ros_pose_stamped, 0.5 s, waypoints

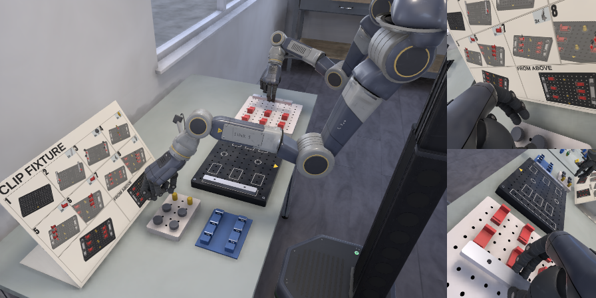R 436 -304 55, 0 0 -100, 0 100 0, 15, tips 16 31 125, 24 61 125, 7 60 125, -10 40 59, -21 39 54. L 584 393 68, 0 0 -100, -71 -70 0, 33, tips 15 -23 124, 24 -71 125, 7 -71 125, -10 -40 66, -21 -39 60. Base. Camera 196 962 709, 28 -76 -59, -94 -35 1
right_pose: {position: {x: 0.4364, y: -0.3040, z: 0.0553}, orientation: {x: -0.002, y: -1.000, z: 0.001, w: 0.000}}
right_gripper: {position: 0.0149}
right_thumb: {thumb_x: 0.0155, thumb_y: 0.0305, thumb_z: 0.1246}
right_index: {index_x: 0.0237, index_y: 0.0608, index_z: 0.1249}
right_middle: {middle_x: 0.0069, middle_y: 0.0602, middle_z: 0.1254}
right_ring: {ring_x: -0.0096, ring_y: 0.0398, ring_z: 0.0590}
right_little: {little_x: -0.0210, little_y: 0.0391, little_z: 0.0537}
left_pose: {position: {x: 0.5838, y: 0.3926, z: 0.0683}, orientation: {x: 0.922, y: -0.386, z: 0.001, w: 0.001}}
left_gripper: {position: 0.0328}
left_thumb: {thumb_x: 0.0151, thumb_y: -0.0231, thumb_z: 0.1242}
left_index: {index_x: 0.0236, index_y: -0.0707, index_z: 0.1252}
left_middle: {middle_x: 0.0068, middle_y: -0.0710, middle_z: 0.1250}
left_ring: {ring_x: -0.0100, ring_y: -0.0404, ring_z: 0.0662}
left_little: {little_x: -0.0215, little_y: -0.0391, little_z: 0.0597}
base: {forward: 0.0000, left: 0.0000, turn_left: 0.000}

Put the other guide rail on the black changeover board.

right_pose: {position: {x: 0.4373, y: -0.1914, z: 0.0667}, orientation: {x: -0.001, y: -1.000, z: 0.000, w: 0.002}}
right_gripper: {position: 0.0005}
right_thumb: {thumb_x: 0.0155, thumb_y: 0.0486, thumb_z: 0.1186}
right_index: {index_x: 0.0229, index_y: 0.0545, index_z: 0.1231}
right_middle: {middle_x: 0.0058, middle_y: 0.0508, middle_z: 0.1213}
right_ring: {ring_x: -0.0097, ring_y: 0.0408, ring_z: 0.0575}
right_little: {little_x: -0.0209, little_y: 0.0401, little_z: 0.0520}
left_pose: {position: {x: 0.5840, y: 0.3932, z: 0.0678}, orientation: {x: 0.922, y: -0.386, z: 0.001, w: 0.001}}
left_gripper: {position: 0.0326}
left_thumb: {thumb_x: 0.0152, thumb_y: -0.0233, thumb_z: 0.1243}
left_index: {index_x: 0.0237, index_y: -0.0702, index_z: 0.1253}
left_middle: {middle_x: 0.0063, middle_y: -0.0702, middle_z: 0.1252}
left_ring: {ring_x: -0.0100, ring_y: -0.0408, ring_z: 0.0662}
left_little: {little_x: -0.0210, little_y: -0.0393, little_z: 0.0600}
